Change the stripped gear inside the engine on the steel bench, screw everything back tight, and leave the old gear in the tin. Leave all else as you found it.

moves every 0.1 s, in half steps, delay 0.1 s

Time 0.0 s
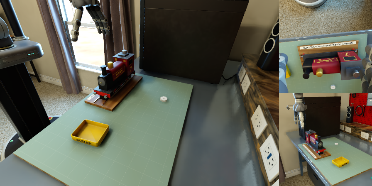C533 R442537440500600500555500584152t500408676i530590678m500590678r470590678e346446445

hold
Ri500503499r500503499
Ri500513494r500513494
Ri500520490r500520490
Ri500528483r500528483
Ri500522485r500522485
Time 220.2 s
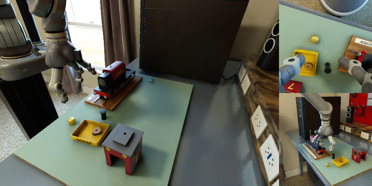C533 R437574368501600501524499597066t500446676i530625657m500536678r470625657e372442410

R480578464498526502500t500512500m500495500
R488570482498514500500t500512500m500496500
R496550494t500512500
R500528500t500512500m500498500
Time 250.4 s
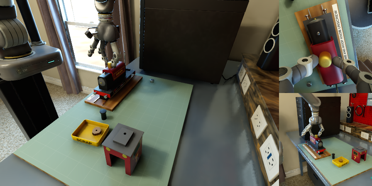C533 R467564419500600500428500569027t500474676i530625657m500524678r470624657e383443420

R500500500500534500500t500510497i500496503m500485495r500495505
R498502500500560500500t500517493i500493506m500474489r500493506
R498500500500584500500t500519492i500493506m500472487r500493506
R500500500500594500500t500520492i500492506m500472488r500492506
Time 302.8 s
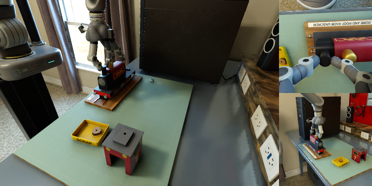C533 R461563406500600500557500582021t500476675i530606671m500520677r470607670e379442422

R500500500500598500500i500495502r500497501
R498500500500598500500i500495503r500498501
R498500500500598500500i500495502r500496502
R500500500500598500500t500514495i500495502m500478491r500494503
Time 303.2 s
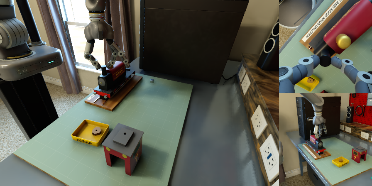C533 R461563406500600500598500520021t500476675i530601674m500521677r470604672e379442424

R498500500500598500500i500497501r500496502
R498500500500598500500i500496501m500479492r500496502
R498500500500600500500t500513496r500497501
R498500500500600500500i500498501
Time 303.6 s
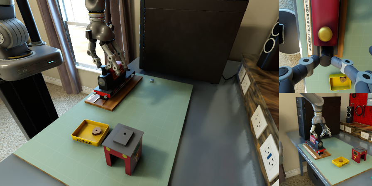C533 R461563406500600500584500447021t500476675i530595676m500521678r470599675e379442425

R498500500500598500500r500497501
R498500500500598502500m500480492r500498501
R498500500500598502500
R498500500500598500500t500511496m500481493
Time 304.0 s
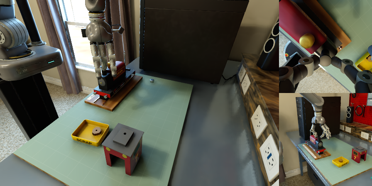C533 R461563406500600500524500403021t500476675i530595676m500521678r470595676e379442426

R498500500500600500500m500482493
R498500500500600500500m500483494
R500500502500598500500
R498500502500598500500
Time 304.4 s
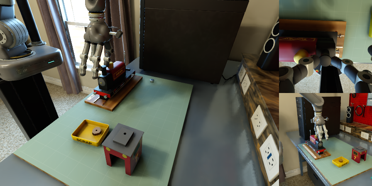C533 R461563406500600500442500419022t500476675i530595676m500521678r470595676e380442427

R498500502500598500500
R500500500500598500500
R500500500500598500500
R500500500500600500500t500510496
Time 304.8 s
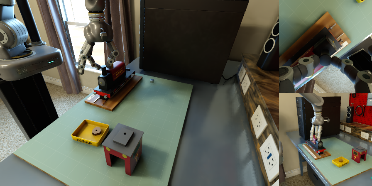C533 R461563406500600500404500472021t500476675i530595676m500521678r470595676e380442428

R500502498498598500500
R500502498500566500500m500484494
R498502496500524500500
Rt500511496m500483493
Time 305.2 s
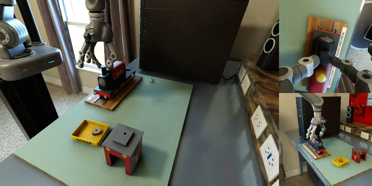C533 R461562407500600500404500529021t500476675i530595676m500520677r470595676e380442429

Rt500512496m500482493
Rt500511496m500484494
Rt500505499m500493498
Rt500499500m500501500
Rt500498500m500502500
Rt500497500m500503500
Rt500496500m500504500
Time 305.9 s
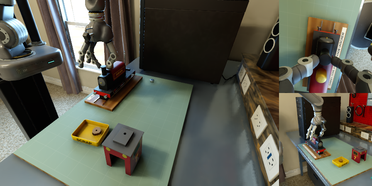C533 R461562406500600500404500529024t500474676i530595676m500522678r470595676e380442429

hold
Ri500502499m500503500r500502499
R502498500i500515492m500503500r500516492
R502488500i500520489r500522487
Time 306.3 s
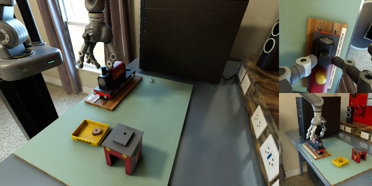C533 R461563406500600500404500529032t500470676i530595676m500525678r470595676e380442429

R500476500i500520488r500520487
R498468500i500516489r500514489
R500466500i500511491r500510492
R500476500
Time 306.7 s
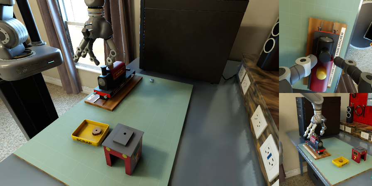C533 R461557406500600500404500529034t500470676i530619662m500527678r470619662e376441429

Rr500504497
Ri500502498
hold
Rm500501500
Rt500493503i500497503m500507503r500498502
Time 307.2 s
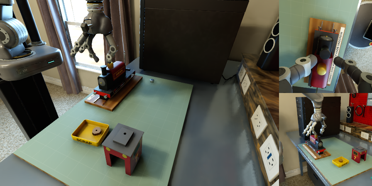C533 R461555406500600500404500529034t500470676i530624657m500527678r470624658e376441429

Rt500478506i500488510m500524506r500488509
Rt500456505i500476517m500540504r500481514
Rt500445498i500475516m500551498r500473516
Ri500479512r500478512
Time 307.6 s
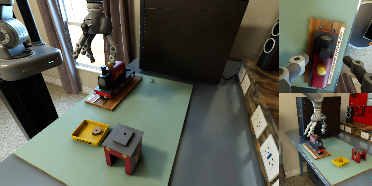C533 R461555406500600500404500529091t500443682i530609669m500557684r470610668e376441429

Rt500475495i500486506m500522496r500485507
Rt500488496m500511497
Rt500493497
Rt500499498i500497500m500500499r500496500
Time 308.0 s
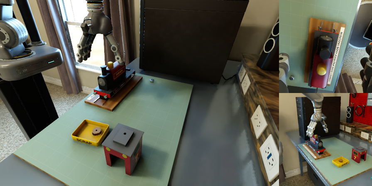C533 R461555406500600500404500529152t500409677i530590678m500589679r470591678e376441429

R500490500t500509499i500489500m500489499r500488500
R500478498t500512500i500488500r500488500
R504468488500488500500t500511500i500489500m500489500r500489500
R510462472500472500500t500509500i500489500m500489500r500489500
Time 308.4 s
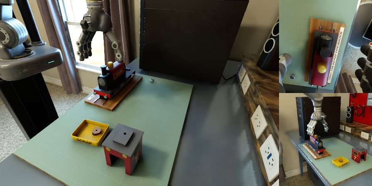C533 R461552406500600500404500528137t500418676i530579678m500579678r470579678e375441429

R517474452500452500500t500507500i500489500m500488500r500489500
R523494436500436500500t500506500i500489500m500489500r500489500
R527506430500428502500t500506500i500496500m500495500r500496500
R527510428500426500500t500507499i500496500m500496500r500496500e550514489
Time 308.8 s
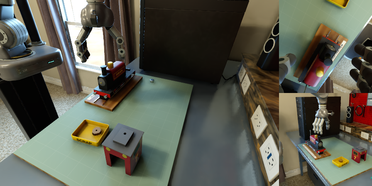C533 R465548394500600500401500488116t500426677i530566678m500566678r470567678e378441427

R525512428500426498500i500501500m500499500r500501500
R525512426500424498500t500505501i500495500m500494500r500494500
R527514424500422500500t500503500i500498500m500499500r500498500
R527514424500422500500t500505500i500497500m500497500r500497500
